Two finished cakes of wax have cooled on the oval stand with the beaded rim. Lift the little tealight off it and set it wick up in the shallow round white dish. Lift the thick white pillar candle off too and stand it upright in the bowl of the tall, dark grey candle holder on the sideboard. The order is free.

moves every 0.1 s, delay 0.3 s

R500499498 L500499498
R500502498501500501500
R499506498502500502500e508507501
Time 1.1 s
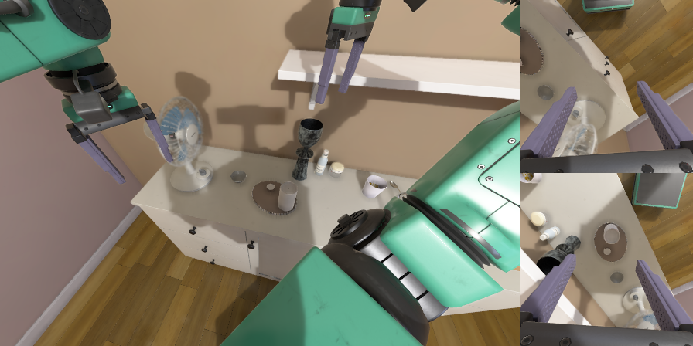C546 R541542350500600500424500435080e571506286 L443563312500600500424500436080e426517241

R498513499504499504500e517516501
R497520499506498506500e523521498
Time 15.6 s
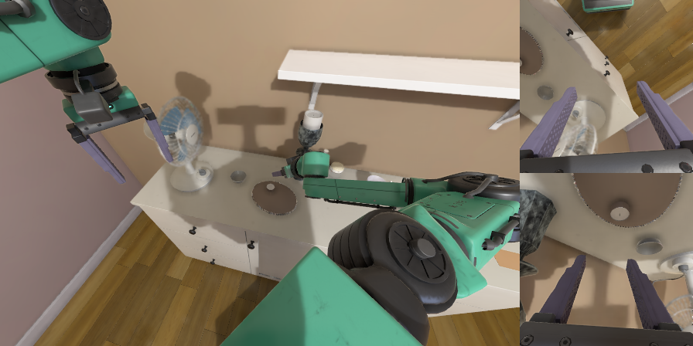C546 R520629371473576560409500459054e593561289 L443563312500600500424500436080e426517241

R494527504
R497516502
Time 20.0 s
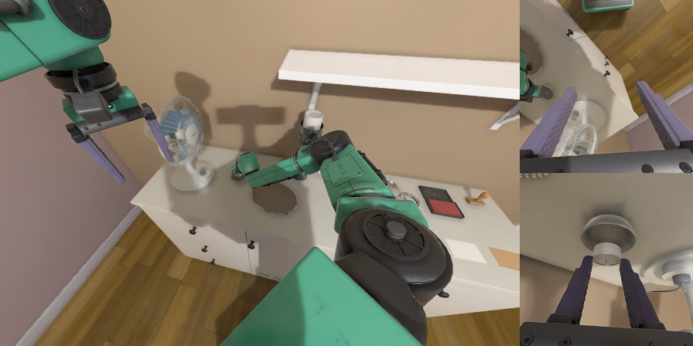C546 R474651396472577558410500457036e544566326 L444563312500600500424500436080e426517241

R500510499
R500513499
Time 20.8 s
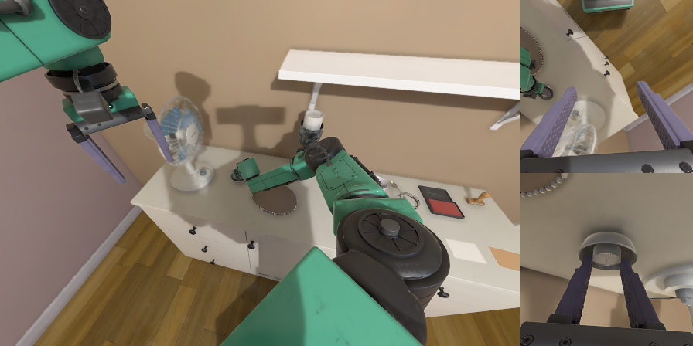C546 R474658396473577558410500457036e542571325 L444563312500600500424500436080e426517240

R500499499
hold
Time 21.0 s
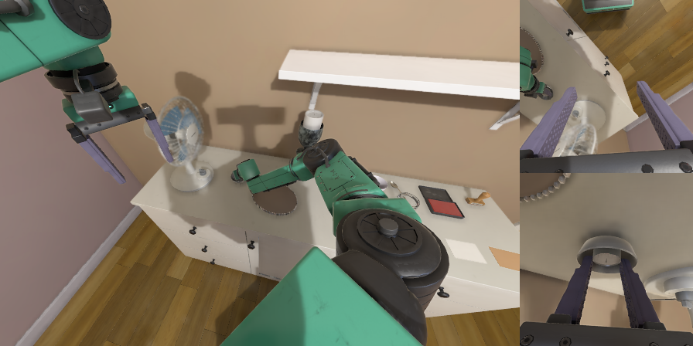C546 R474659396473577558410500457036e541572325 L444563312500600500424500436080e426517241

R500499499501501500510
R500499499501501500503
R500499498500500500500
hold
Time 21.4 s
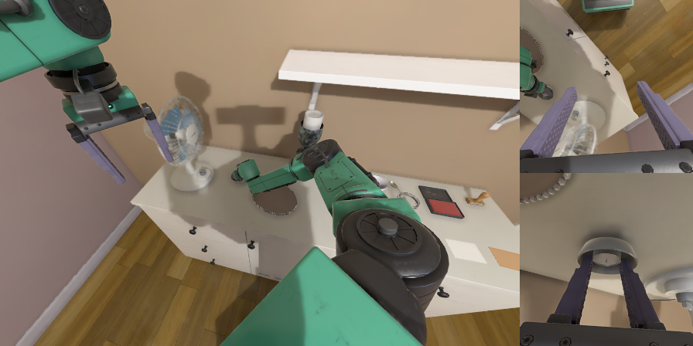C546 R474659396473577558410500457036e541572325 L444563312500600500424500436080e426517241

R500498499
R500494499
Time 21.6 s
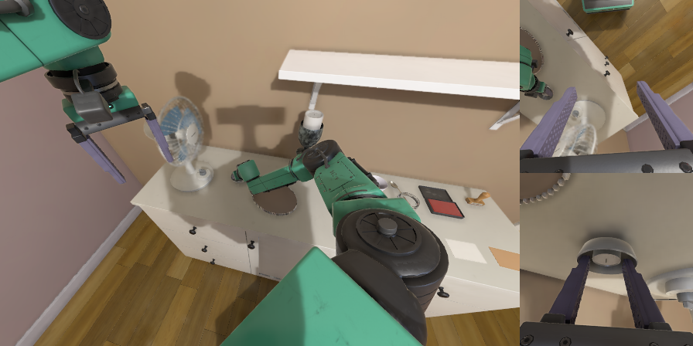C546 R474659396473576559409500458044e541572325 L444563312500600500424500436080e426517241

R500490498e500492502
R500485498
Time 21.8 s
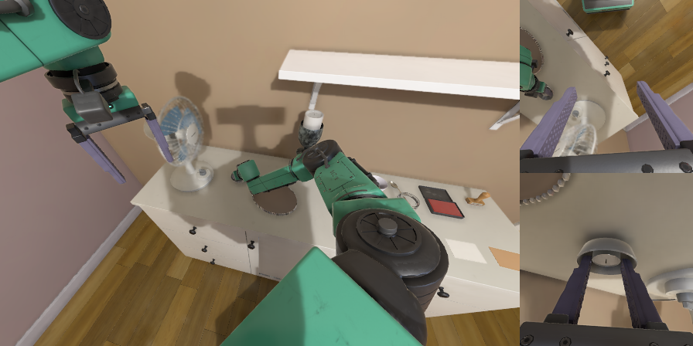C546 R474659396473577558409500458039e541572325 L444563312500600500424500436080e426517241

R501479497
R503471493
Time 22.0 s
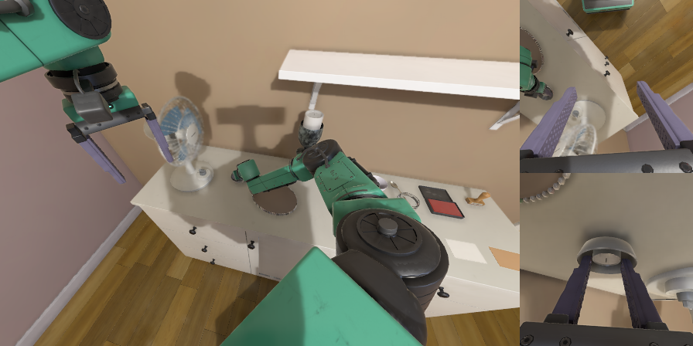C546 R474658396473577558409500458039e541571325 L444563312500600500424500436080e426517241

R505464488500500500540
R508462482500500500540
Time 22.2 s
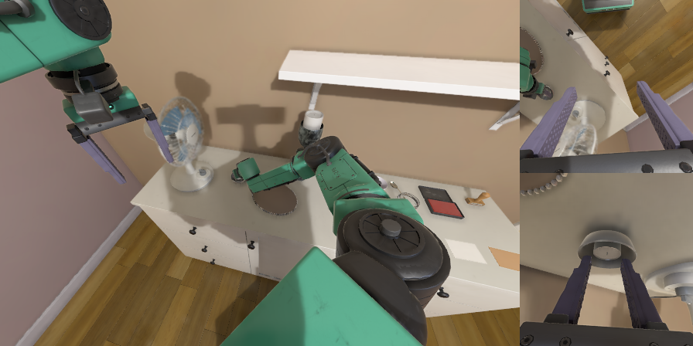C546 R474656396473576558409500458039e542569326 L444563312500600500424500436080e426517240

R511462478500500500540
R510467477500500500511
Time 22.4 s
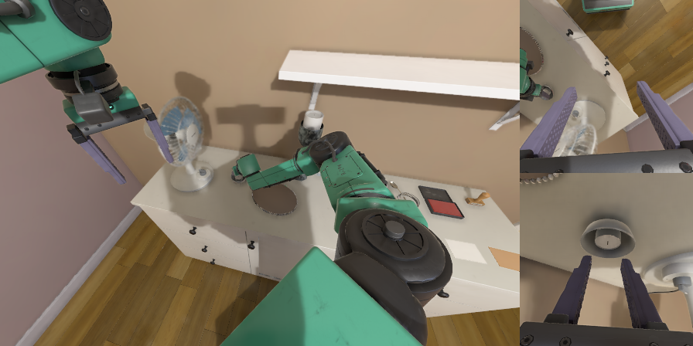C546 R475650395473576558409500458039e546566326 L444564312500600500424500436080e426517240

R508474480
R506483485
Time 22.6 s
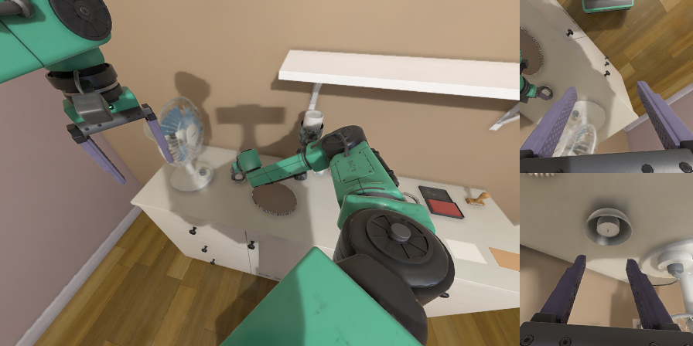C546 R476642391473576558409500458069e551562325 L444564312500600500424500436080e426517240

R504490490
R501494495
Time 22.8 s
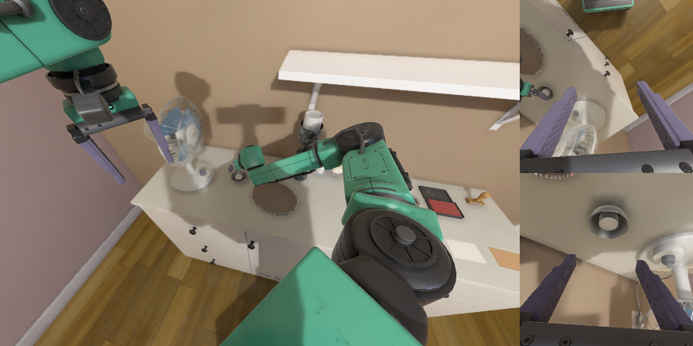C546 R479635386472576558409500458080e557559324 L444563312500600500424500436080e426517241

hold
hold
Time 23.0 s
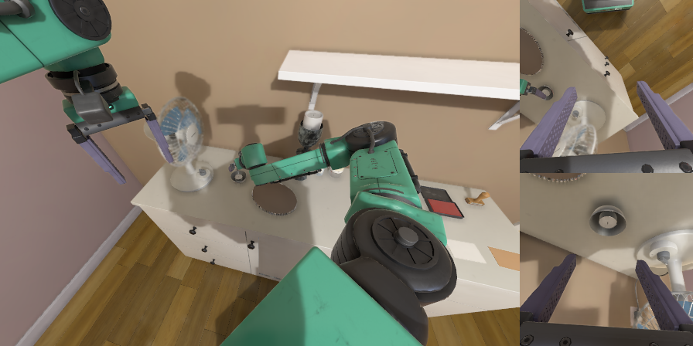C546 R480631383473576558409500458080e561558323 L444563312500600500424500436080e426517241

hold
hold
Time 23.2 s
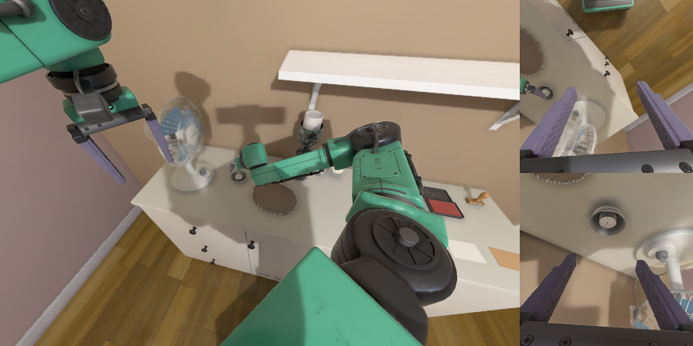C546 R481629382473576558409500458080e562558322 L444564312500600500424500436080e426517241

hold
hold
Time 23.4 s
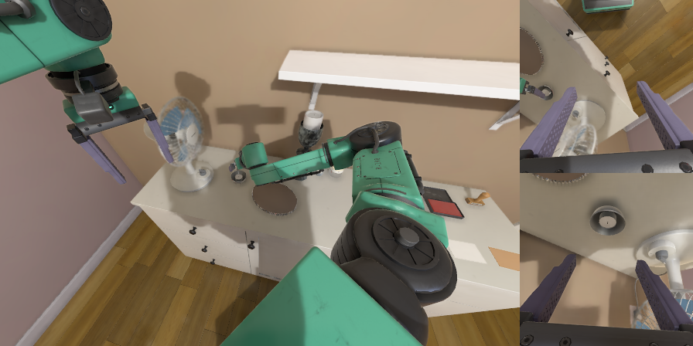C546 R481629382473576558409500458080e562558322 L444564312500600500424500436080e426517241

hold
hold
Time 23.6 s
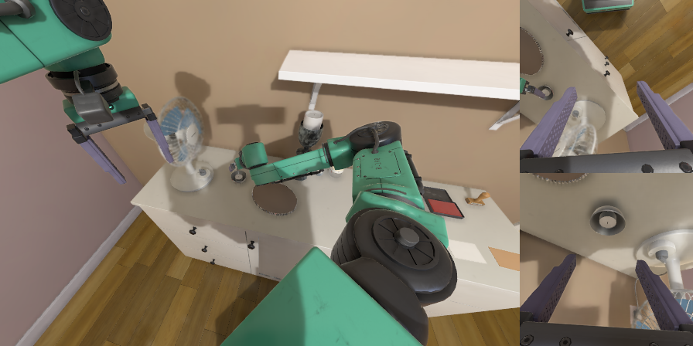C546 R481629382473576558409500458080e562558322 L444564312500600500424500436080e426517241

hold
hold
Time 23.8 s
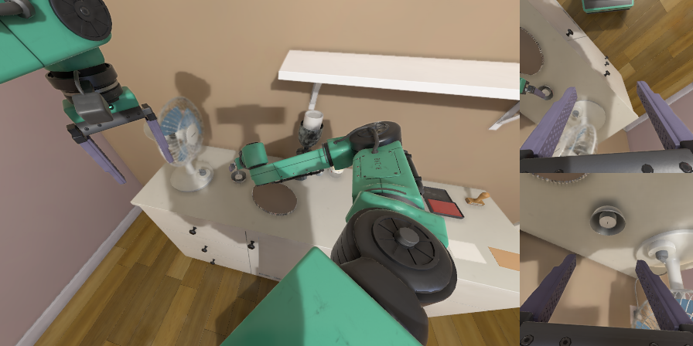C546 R481629382473576558409500458080e562558322 L444563312500600500424500436080e426517241

hold
hold
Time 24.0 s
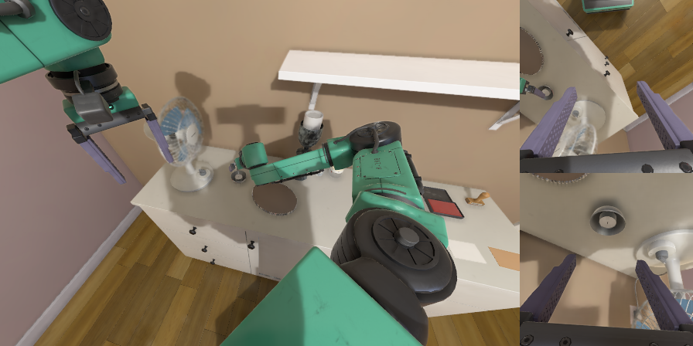C546 R481629382473576558409500458080e562558322 L444564312500600500424500436080e426517241

done
